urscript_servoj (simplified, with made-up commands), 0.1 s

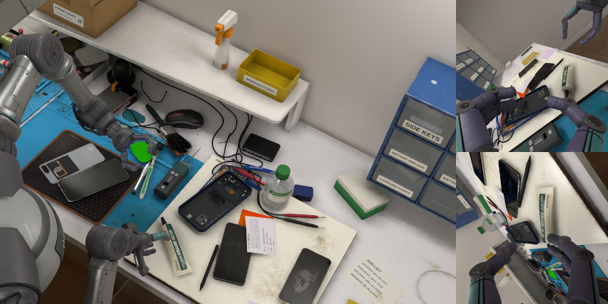R joints 22 1 125 116 -9 87 55, 329 55 113, 70 28 -66, -70 9 -71, 34, tips 0 -23 96, 8 22 96, -8 22 96. L joints 123 57 -3 98 61 -61 -112, 350 248 158, 55 -82 -19, -68 -30 -68, 30, tips 0 21 84, 8 -21 85, -8 -20 85. Torso joints 312. Camera 66 -696 1295, 31 60 -74, 94 -31 13
right: servoj([0.3834, 0.0157, 2.1811, 2.0198, -0.1621, 1.5220, 0.9640])
right: rq_move(152)
right: set_thumb([0.000, -0.023, 0.096])
right: set_index([0.008, 0.022, 0.096])
right: set_middle([-0.008, 0.022, 0.096])
left: servoj([2.1472, 0.9906, -0.0466, 1.7032, 1.0608, -1.0687, -1.9509])
left: rq_move(162)
left: set_thumb([0.000, 0.021, 0.084])
left: set_index([0.008, -0.021, 0.085])
left: set_middle([-0.008, -0.020, 0.085])
set_torso([0.312])

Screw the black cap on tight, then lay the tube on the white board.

halt
